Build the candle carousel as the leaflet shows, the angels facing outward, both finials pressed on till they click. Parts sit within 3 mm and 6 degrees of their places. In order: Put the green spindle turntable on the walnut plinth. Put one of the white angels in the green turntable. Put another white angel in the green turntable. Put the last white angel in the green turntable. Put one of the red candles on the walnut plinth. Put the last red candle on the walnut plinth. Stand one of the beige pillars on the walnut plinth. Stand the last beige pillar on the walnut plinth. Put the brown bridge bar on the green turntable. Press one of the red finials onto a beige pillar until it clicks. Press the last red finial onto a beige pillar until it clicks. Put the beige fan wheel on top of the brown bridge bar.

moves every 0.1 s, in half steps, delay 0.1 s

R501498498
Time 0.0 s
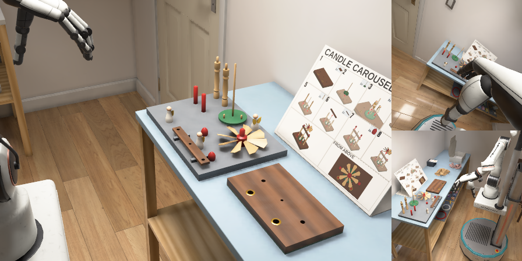C531 R408612532500600500594500535136t521485675i530648677m506649678r482650673l460647646e404535416

B501504500
B505514500
B509528500
B513540500
B516549500
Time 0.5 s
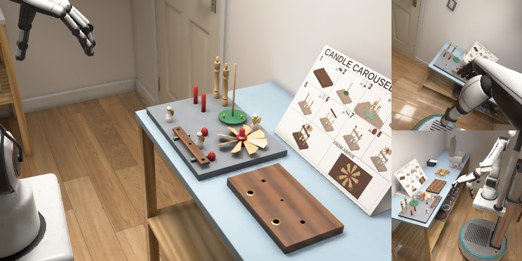C531 R407612543500600500594500535136t521484675i530648677m506649678r482650673l460647646e403535427

B517554500
B517555500
B517553500
B516548500
B512538500
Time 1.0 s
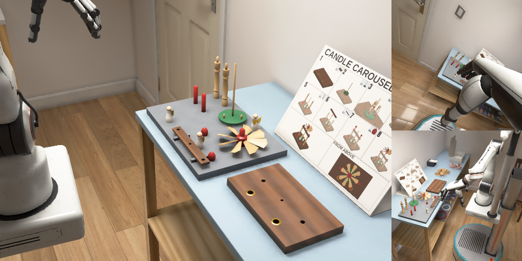C531 R406612574500600499594501535136t521484675i530648677m506649678r482650673l460647646e402535458

B508526500
R501498494 B504512500
hold
hold
hold
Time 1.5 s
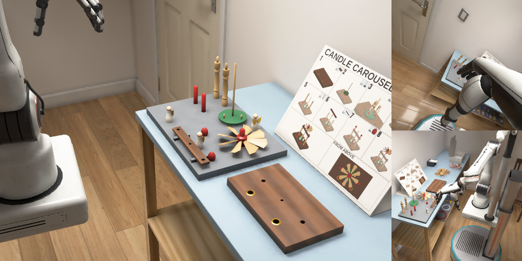C531 R406612580500600500594501535136t521484675i530648677m506649678r482650673l460647646e402535464

hold
hold
hold
hold
R501504498
R501516498e500518500
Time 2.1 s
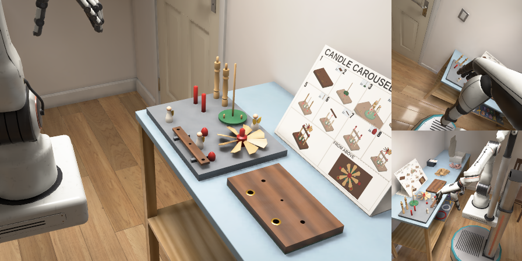C531 R406613581500600500594500535136t521484675i530648677m506649678r482650673l460647646e402535465

R501532498e500534500
R502544496e500542500
R501550498e499540502
R501546498e499540502
R502538496e500540500
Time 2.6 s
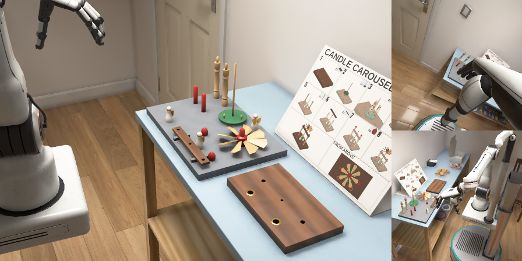C531 R405625581500600500594500535136t521484675i530648677m506649678r482650673l460647646e401545465

R502536496e501540498
R503536499e500540500
R503538499e499542502
R501540498e500542500
R501542498e500542500
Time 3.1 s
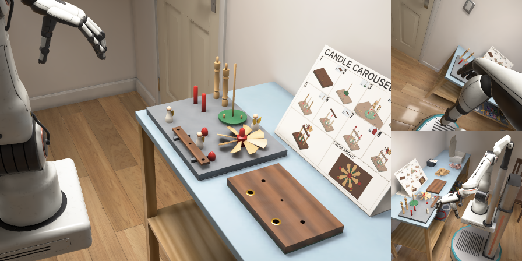C531 R406636581500600500594500535136t521484675i530648677m506649678r482650673l460647646e401557465

R501540498e500542500
R502538496e500542500
R502530496e501542498
R501518498e501532498
hold
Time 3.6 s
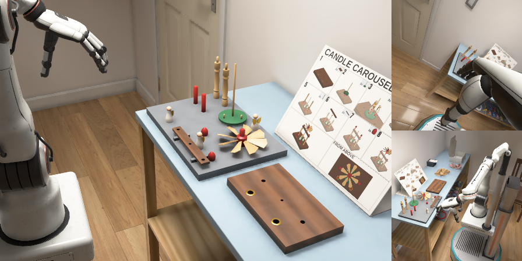C531 R406645581500600500594500535136t521484675i530648677m506649678r482650673l460647646e402567465

hold
hold
hold
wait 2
Ri498500500m500482499r500493501l500499500
Ri495500500m500444486r500461498l502479508
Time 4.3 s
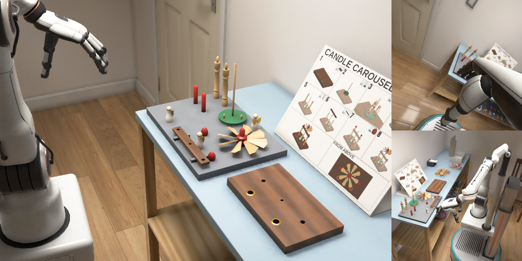C531 R406645581500600500594500535136t521484675i530648677m506648678r482649673l460647646e402567465

Ri493500499m502422452r502417467l507436502
Ri494500499m503440433r503421431l510414467
Rm503474448r502459429l506438435
Rr501492465l502479443
Rr501500493l500500473
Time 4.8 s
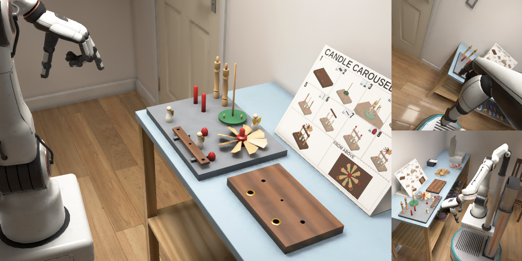C531 R406645581500600500594500535100t521484675i522648676m509562608r485557600l469553600e401567465

Rr501500497l502500495
Rr501500497l501500497
Rr500500497l501501498
Rr500500497
Rl500501499
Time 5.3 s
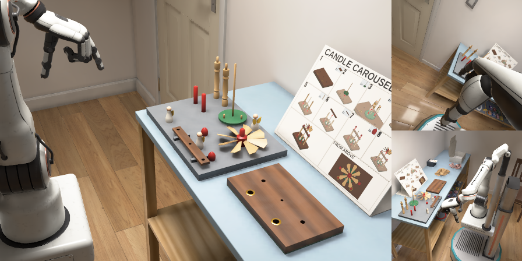C531 R406645581500600500594500535099t521484675i521648676m509561606r486556595l470555585e402567465

Rr500501498
Ri500498501
R503488497t500506501i500487502
R505470498t500511502i500481502
R528466497t500512501
R556472497t500512500i500489500
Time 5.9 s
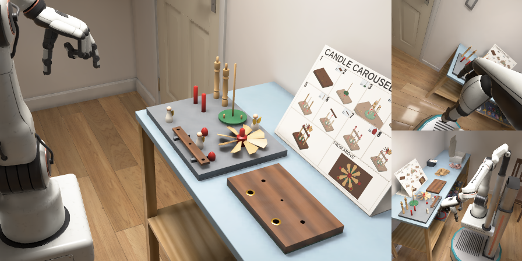C531 R408640581500600500594500535080t522495677i522630678m509561606r486557594l470556584e402568464

R580484497t500510500i500488500
R598492496t500511500i500489500
R605496495t500511500i500489497
R610496494t500510500i500488489
R608496494t500510500i501488482
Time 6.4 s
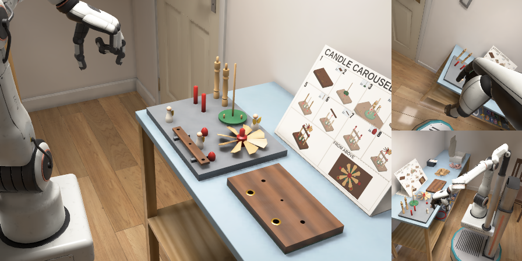C531 R434638580498600499594502535052t522513677i522610673m509561606r486557594l470556584e398568461

R610496494t500509497i502489483
R607496495t500509491i502490490
R610496494t500510483i501490497
R610496494t501510481i501494499
R610496494t502511487i501495500
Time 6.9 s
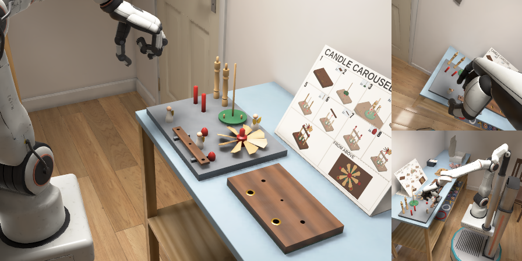C531 R463637580498600499593502535026t522530660i524593657m509561606r486557594l470556584e397567467

R609498496t502510495i501495500
R607496495t501508499i500496500
R607496495t500506500
R607496495t500503500
R610496494t500502500
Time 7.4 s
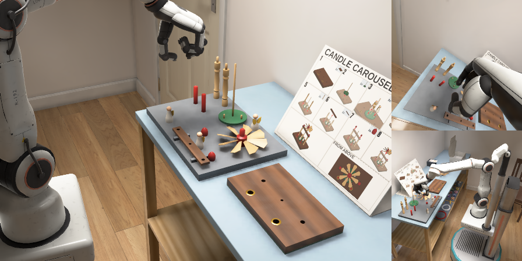C531 R493636579498600499594502535012t524542655i525589657m509561606r486557594l470556584e404567480

R607496495t500503500
R605498495t500501499i500497499m500501499
R596498495t501505498i501493498m500500496r500500497l500500497
R585498496t500501500i500499500m499500500r499500500l501500500
R567500497i500502501m500500502r500500501l500500501
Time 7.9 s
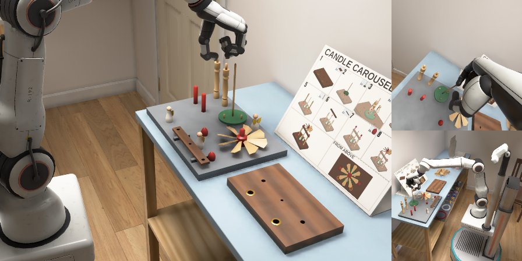C531 R520636578498600500594502535006t525546654i525585655m509561603r486557592l470556583e417570491

R547506499500500496500
R522514499l500500501
R505514498
R499506497
hold
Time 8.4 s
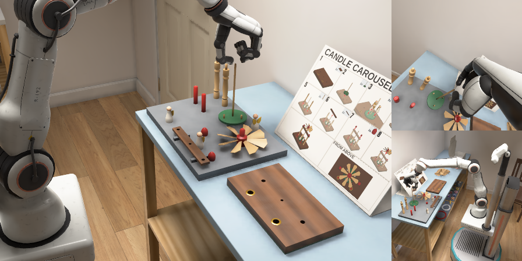C531 R527639578500600499594501535008t524545655i525588657m509562606r486557594l470556585e421572493

hold
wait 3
R497496497
hold
hold
hold
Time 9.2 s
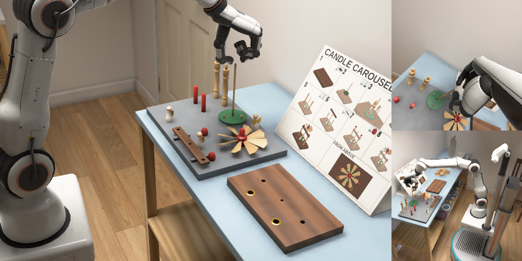C531 R527638578500600499594500535008t524545655i525588657m509562606r486557594l470556585e421572493

R496504498
R496512498502500501500
R496520498
R499522497
R499522497
R497520497
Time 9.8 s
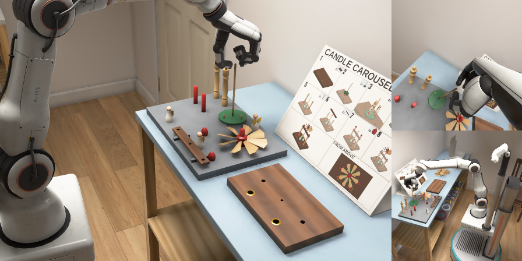C531 R527643578500600500594500535008t524545655i525588657m509562606r486557594l470556585e421572493

R499514497
R499506497
hold
hold
hold
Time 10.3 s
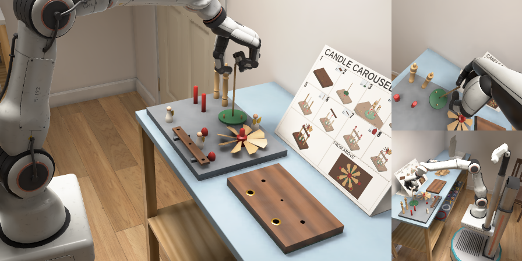C531 R527646578500600500594500535008t524545655i525588657m509562606r486557594l470556585e421572493

Rt500505500i500495500
hold
Rt500505500i500495500
Rt500503500i501495500
Ri501495500
Rt500503500i501495500
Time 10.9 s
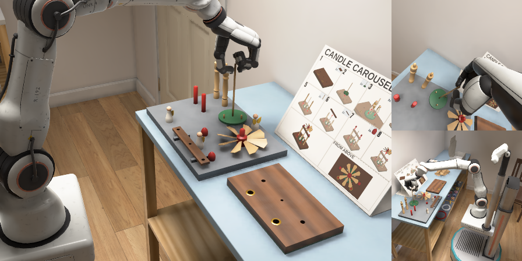C531 R527646578500600500594500535000t524551655i526581657m509562606r486557594l470556585e421572493

Rt500504500i500495500
Rt500504500i500495500
Rt500501499i500498499m500500499
Rt501504497i501495496m500500497r500500497l501500497
Rt502507495i502492494m500499495r500500496
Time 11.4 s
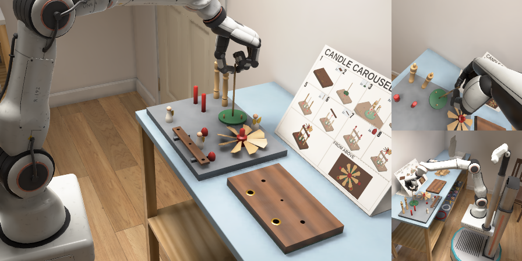C531 R527646578500600500594500535000t524553655i526577657m509562605r486557594l470556585e421572493

Rt501508496m500500495r500500496l501501496
Rt501508496i501492496m500500495r500500496l501501496
Rt501508497m500500495r500500496
Rm500500496r500500496l500501497
Rt501505498i501495498m500500496r499501496l500501497
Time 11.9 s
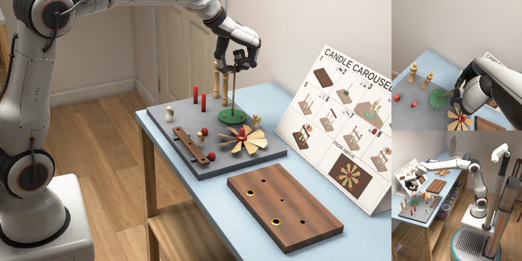C531 R527646578500600500594500535000t524554654i526576656m509561597r486557587l470557578e421572493

Rt500503499i500497499m500500496r499501496l500501497
R498494499m500500496r500501496l500501497
R499488497m500501497r500501497l500501497
R499480497m500502498r500502498
R499472497
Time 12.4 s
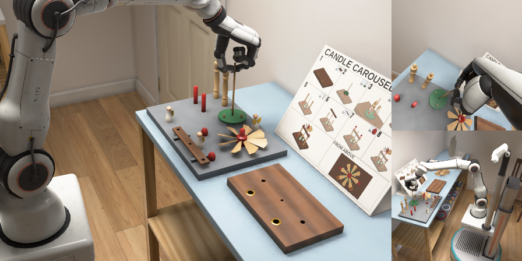C531 R527645578500600500594500535000t524553654i526576657m510562591r486558581l469559573e421572493

R499462497
R499450497
R497456497
R497478497
Rt501504498r499502499
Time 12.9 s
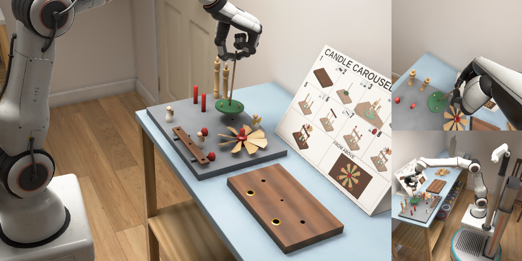C531 R527635578500600500594500535000t524554654i526576657m510563590r486559581l469559573e420571492

Rm500500499
R499498497i501496498
R499488497
R499470497
R501454487
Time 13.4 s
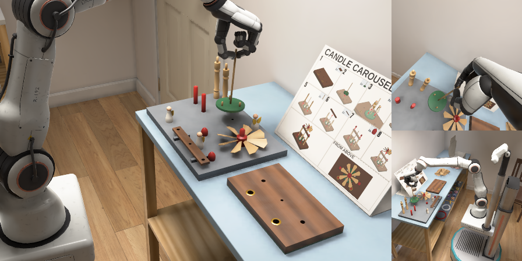C531 R527634578500600500594500535000t524554654i526576657m510563589r485561580l469559573e420572493

R506444472
R513456447
R520478417501502498500
R523496401501504498500
R524504397t501505498i501495497
